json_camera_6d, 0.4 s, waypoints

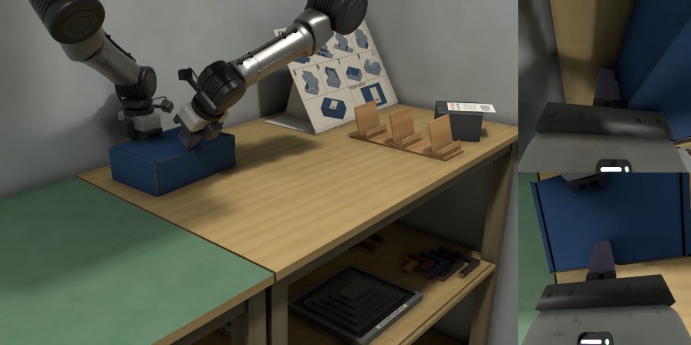R -154 -72 1253, -47 56 68, 66 -29 69, 0. L -271 -41 1364, 2 93 37, 75 23 -62, 0. Base. Camera 488, -2 -93 -37
{"right": {"position": [-0.154, -0.072, 1.253], "rotation": [-0.584, -0.775, 0.239, 0.664, -0.287, 0.690], "gripper": 0.000}, "left": {"position": [-0.271, -0.041, 1.364], "rotation": [0.662, -0.288, 0.692, 0.750, 0.230, -0.621], "gripper": 0.000}, "base": [0.000, 0.000, 0.000]}

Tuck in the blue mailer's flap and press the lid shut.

{"right": {"position": [-0.154, -0.076, 1.251], "rotation": [-0.585, -0.774, 0.241, 0.665, -0.288, 0.690], "gripper": 0.003}, "left": {"position": [-0.273, -0.047, 1.364], "rotation": [0.661, -0.287, 0.694, 0.750, 0.230, -0.619], "gripper": 0.000}, "base": [0.000, 0.000, 0.000]}
